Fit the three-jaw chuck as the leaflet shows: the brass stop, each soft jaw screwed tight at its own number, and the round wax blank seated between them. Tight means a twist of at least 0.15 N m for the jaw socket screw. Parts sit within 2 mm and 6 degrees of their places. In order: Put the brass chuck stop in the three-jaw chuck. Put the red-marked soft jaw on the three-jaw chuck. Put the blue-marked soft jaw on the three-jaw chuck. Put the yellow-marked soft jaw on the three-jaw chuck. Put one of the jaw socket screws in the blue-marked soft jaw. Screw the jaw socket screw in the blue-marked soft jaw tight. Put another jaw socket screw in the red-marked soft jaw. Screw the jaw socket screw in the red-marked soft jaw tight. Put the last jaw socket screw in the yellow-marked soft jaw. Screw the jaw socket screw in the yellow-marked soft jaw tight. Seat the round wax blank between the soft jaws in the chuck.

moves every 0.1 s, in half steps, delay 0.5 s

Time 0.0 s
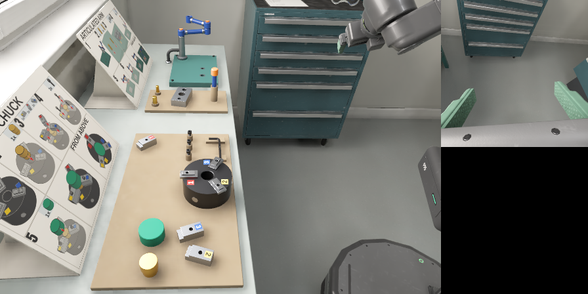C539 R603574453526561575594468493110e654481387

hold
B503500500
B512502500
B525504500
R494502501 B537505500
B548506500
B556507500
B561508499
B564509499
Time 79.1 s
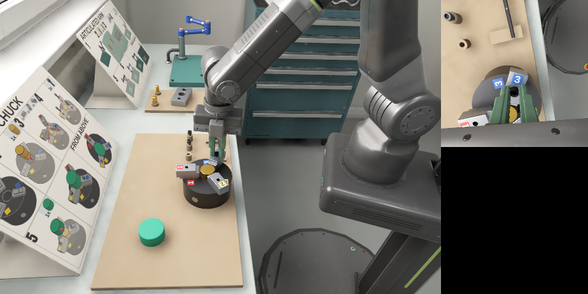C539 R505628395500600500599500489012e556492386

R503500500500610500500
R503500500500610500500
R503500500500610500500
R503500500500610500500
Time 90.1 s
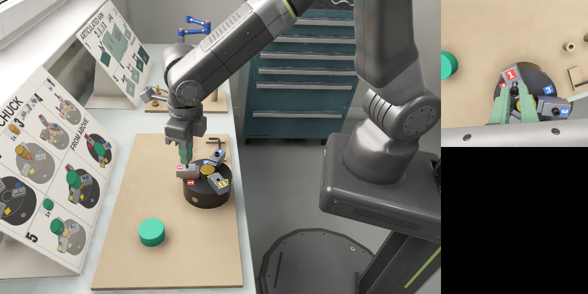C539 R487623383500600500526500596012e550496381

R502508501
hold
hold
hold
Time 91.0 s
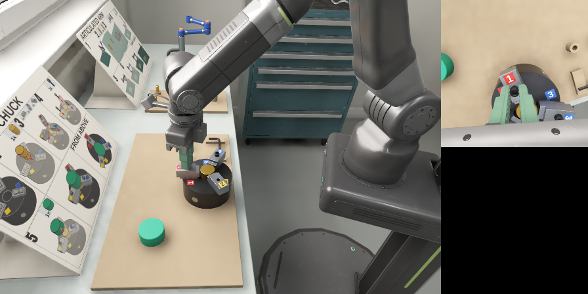C539 R487627383500600500526500596012e548497380

R502500501500612500500
R502500501500612500500
R502500501500614500500
R502500501500614500500
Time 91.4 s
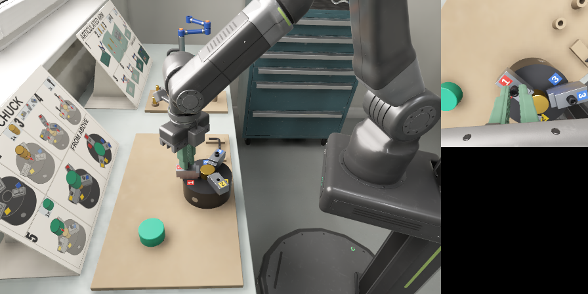C539 R487627383500600500572500569012e548498380

R502500501500614500500
R502500501500612500500
R503500500500612500500
R503500500500614500500
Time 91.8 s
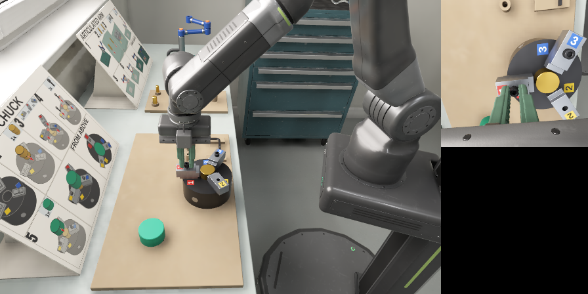C539 R487627383500600500600500493012e548498380

R503500500500614500500
R503500500500614500500
R503500500500614500500
R503500500499612502500
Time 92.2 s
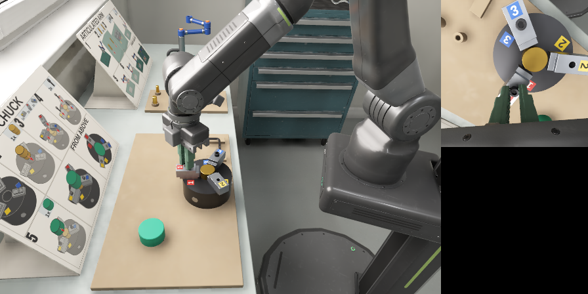C539 R487627383500600500562500421012e548498380

R503500500499612502500
R503500500500614500500
R503500500498614499500
R503500500499614502500
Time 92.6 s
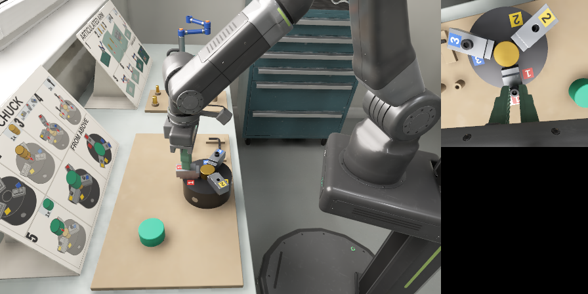C539 R487627383500600500483500402012e547498380

R503500500499614502500
R503500500500612500500
R503500500498612499500
R503500500500614500500
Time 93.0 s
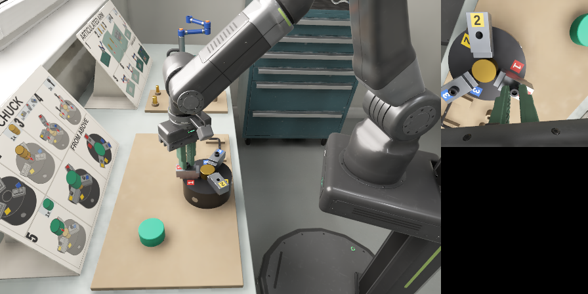C539 R487627383500600501415500447012e548498380

R503500500499606502500
R502500501499566502500
R503500500500526500500
hold
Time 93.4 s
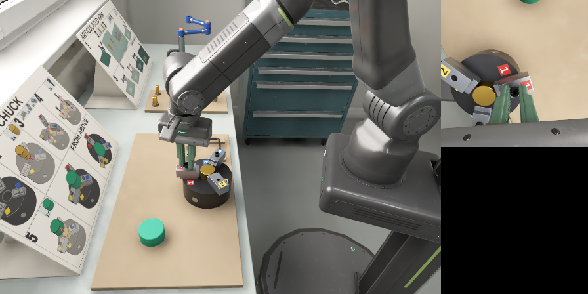C539 R487627383500600500404500527012e548498380

hold
R503500500500498500510
hold
hold
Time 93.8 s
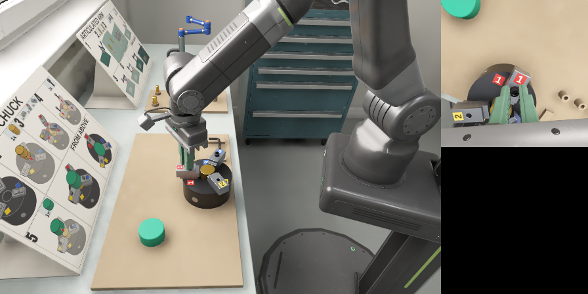C539 R487627383500600500444500583012e548498380

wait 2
R502498501
R502498501499494502500
R502498501500456500500
R502498501500416500500
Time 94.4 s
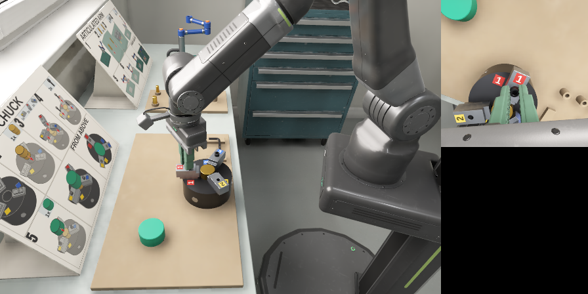C539 R488627383500600500446500584019e547498380

R502498501500394500500
R502498501500390500500
R502498501500392500500
R502498501500392500500
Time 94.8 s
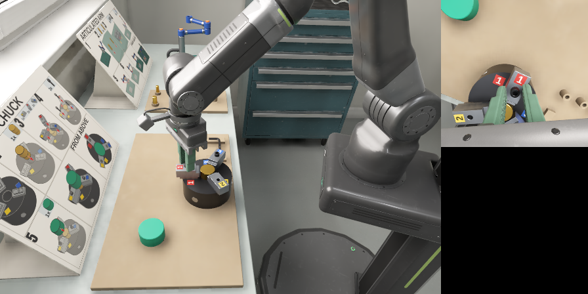C539 R487627383500600500441500581022e547498380

R502498501500390500500
R503498500500390500500
R503498500500392500500
R503498500500392500500
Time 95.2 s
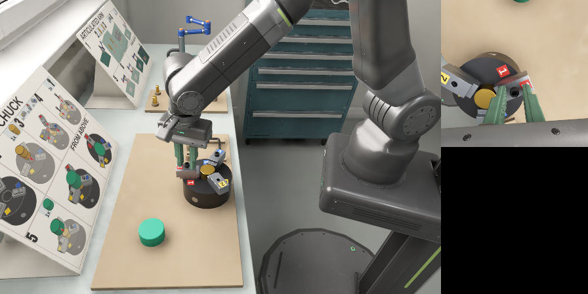C539 R487627383500600500402500517022e547498380

R503498502500392500500
R503500502500390500500
R502500501500390500500
R503498500500392500500
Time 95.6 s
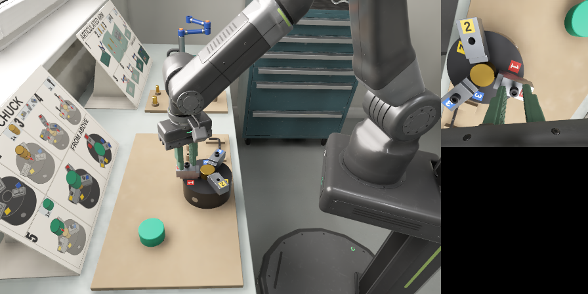C539 R487627383500600500419500441022e547498380

R503498500500392500500
R502498501500390500500
R502498501500390500500
R502498501500392500500
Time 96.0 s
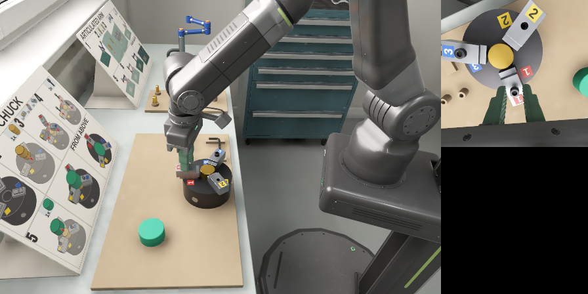C539 R487627383500600500487500401022e548498380

R502498501502392501500
R502500501502392501500
R503498500500390500500
R503498500500390500500
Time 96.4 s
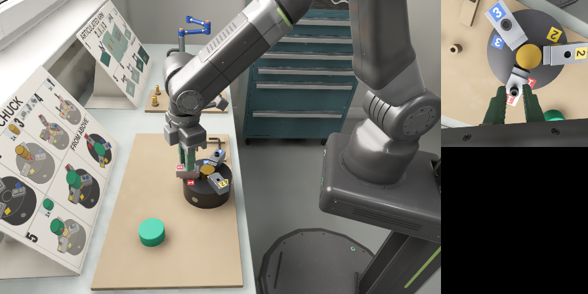C539 R487627383500600500562500422022e547498380

R502498501500392500500
R502498501500392500500
R502498501500392500500
R502498501500398500500
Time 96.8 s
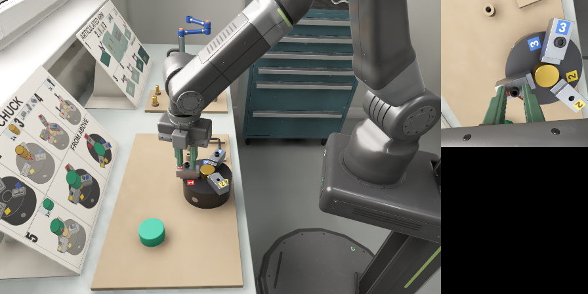C539 R487627383500600500600500490022e547498380

R503500500499436502500
R503500500499476502500
R503498502500496500500
R503498502500500500478
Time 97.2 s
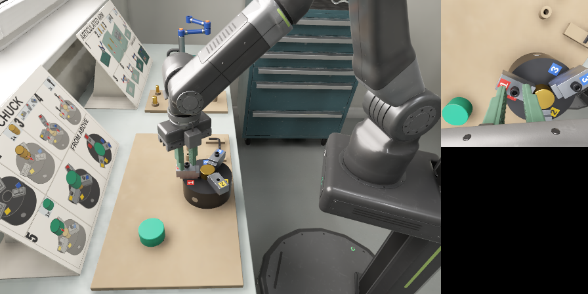C539 R487627383500600500576500565022e547498380

hold
hold
hold
hold
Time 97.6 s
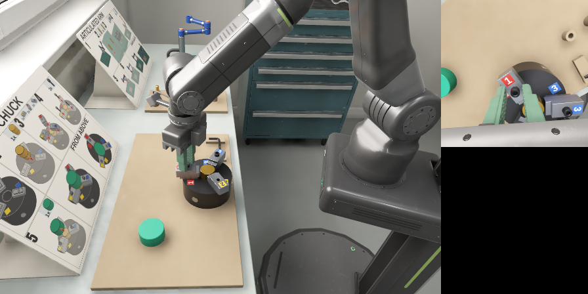C539 R487627383500600500545500589022e547498380

hold
R502498501500508500500
R502498501500546500500
R502498501500586500500
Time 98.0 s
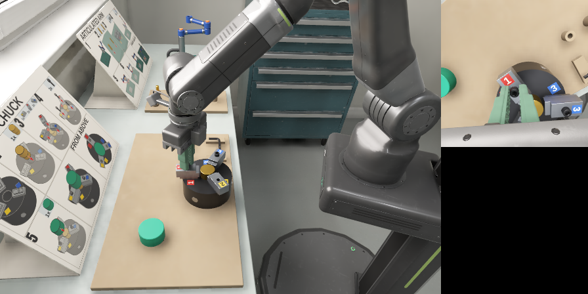C539 R487627383500600500545500589012e547498380

R502498501500606500500
R502498501500610500500
R502498501500610500500
R503498500500610500500
R503498500500610500500
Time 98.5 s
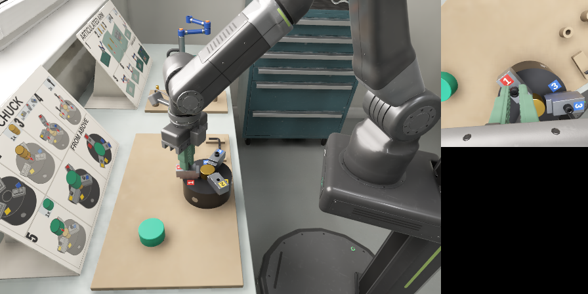C539 R487627383500600500557500582012e547498380

R503498500500610500500
R502498501500610500500
R502498501500610500500
R502498501499612502500
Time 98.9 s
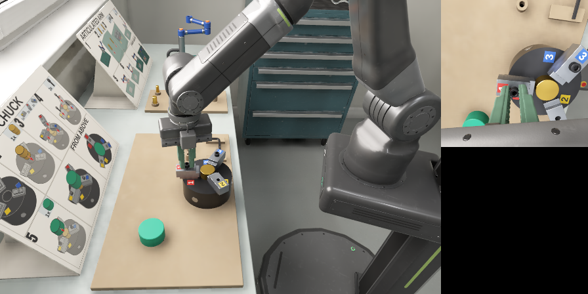C539 R487627383500600500599500516012e547498380

R503498500499612502500
R503498500500610500500
R503498500500610500500
R502498501500610500500
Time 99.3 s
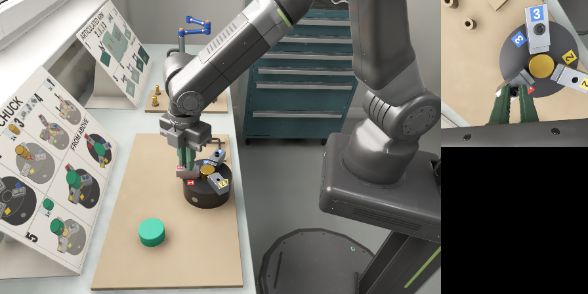C539 R487627383500600500580500440012e547498380

R502498501499610502500
R502498501499610502500
R502498501500610500500
R502498501500610500500
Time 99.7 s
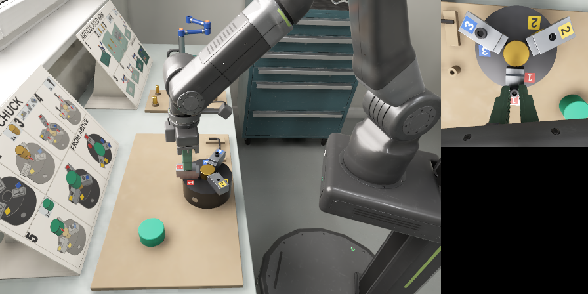C539 R487627383500600500510500401012e547498380

R503498500500610500500
R503498500500612500500
R502498501499612502500
R502498501499610502500
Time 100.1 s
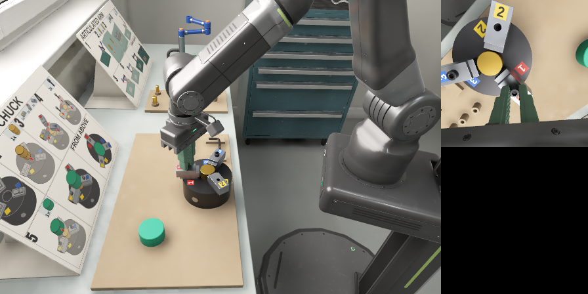C539 R487627383500600500435500424012e547498380

R502498501500610500500
R502498501500610500500
R502498501500602500500
R502498501500566500500
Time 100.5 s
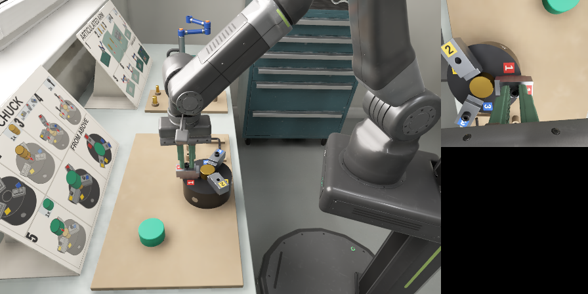C539 R487627383500600500400500496012e547498380

hold
hold
hold
R502498501500500500510
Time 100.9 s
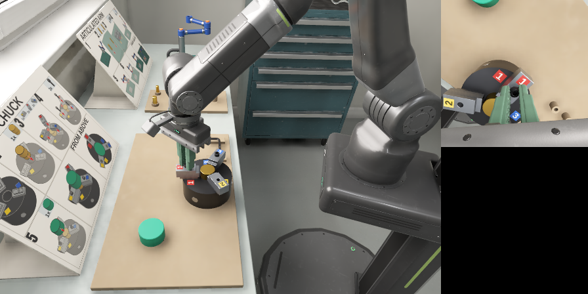C539 R487627383500600500429500570012e547498380

hold
hold
hold
hold
hold
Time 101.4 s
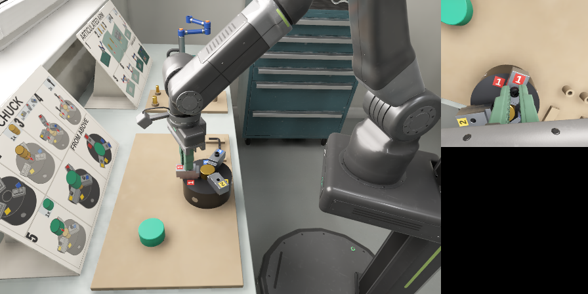C539 R487627383500600500452500588012e547498380

R503498500500476500500
R503500500500434500500
R503500500499402502500
R502498501499392502500
R503498502500392500500
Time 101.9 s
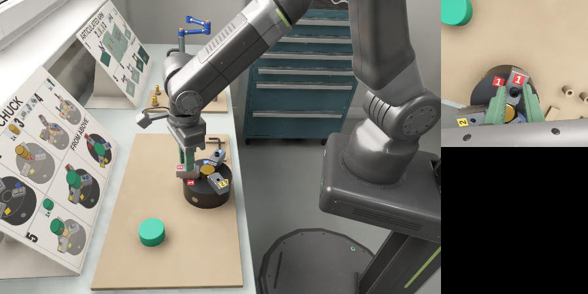C539 R487627383500600500452500588022e547498380

R503498502502392501500
R503498500500390500500
R503498500500390500500
R502500501500392500500
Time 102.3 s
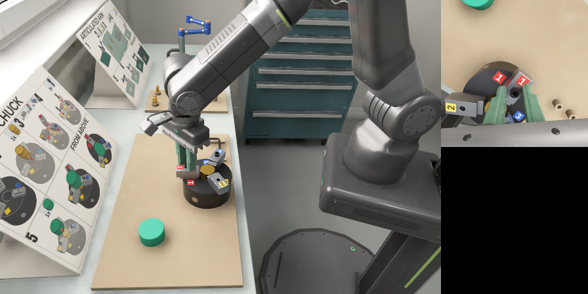C539 R487628383500600500420500560022e547498380

R502498501500392500500
R502498501500390500500
R503498500500390500500
R503498500500392500500
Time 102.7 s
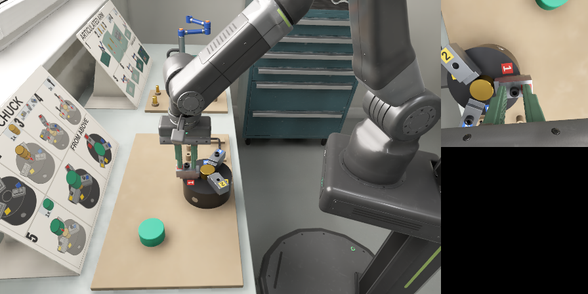C539 R487627383500600500401500484022e547498380

R502498501500392500500
R502498501500392500500
R503500502500390500500
R503498500500390500500
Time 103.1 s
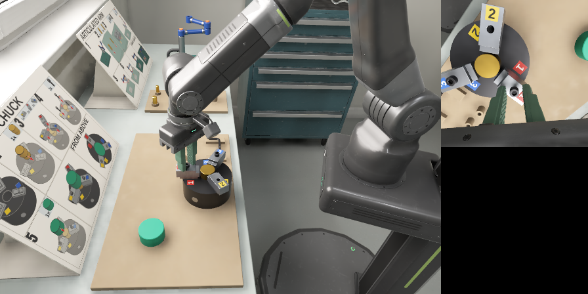C539 R487627383500600500443500418022e547498380

R502498501500392500500
R502498501500392500500
R502500501500390500500
R503498500499390502500
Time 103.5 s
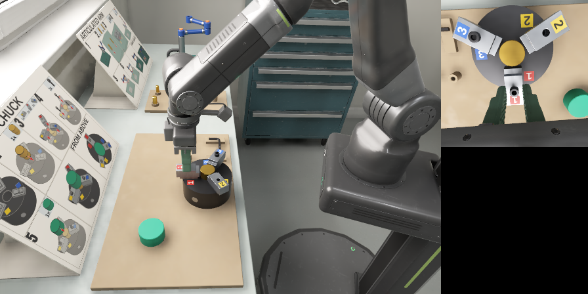C539 R487627383500600500519500402022e547498380

R503498500499392502500
R503498502502392501500
R502498501502390501500
R503498500500390500500
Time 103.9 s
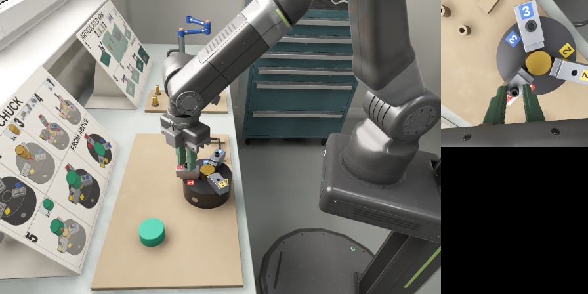C539 R487627383500600500584500446022e547498380

R502498501500392500500
R502498501500416500500
R502498501500458500500
hold
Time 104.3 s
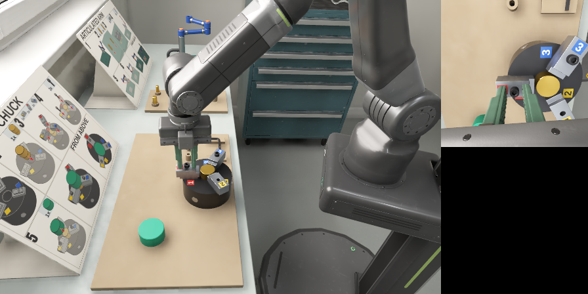C539 R487627383500600500597500523022e547498380

hold
R503500500500500500478
hold
hold
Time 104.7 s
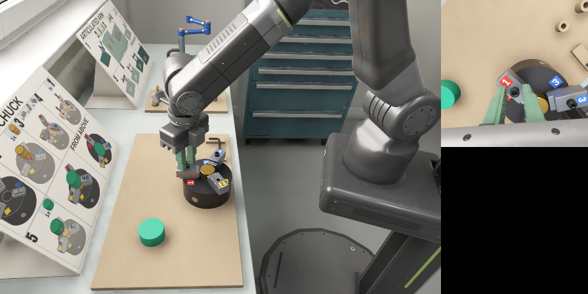C539 R487627383500600500556500583022e547498380

R502498501
hold
hold
R502498501499526502500
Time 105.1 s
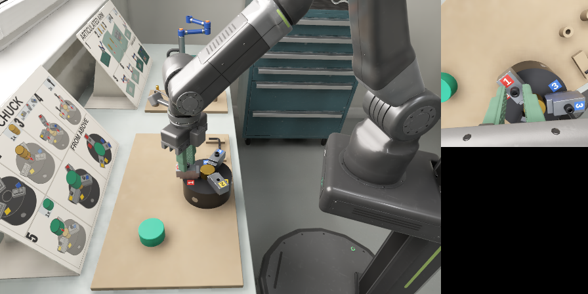C539 R487627383500600500551500586021e547498380

R502498501499568502500
R502498501500598500500
R502498501500608500500
R502498501500608500500
R502498501500608500500
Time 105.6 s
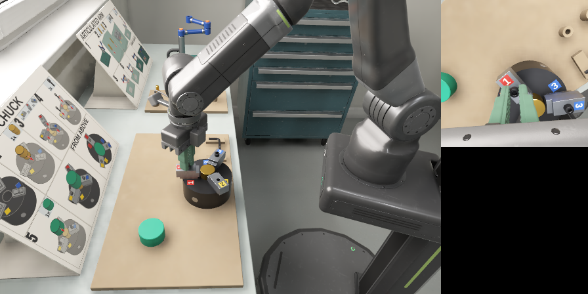C539 R487627383500600500553500585012e547498380

R502498501500610500500
R502498501500610500500
R502498501500608500500
R502498501500608500500
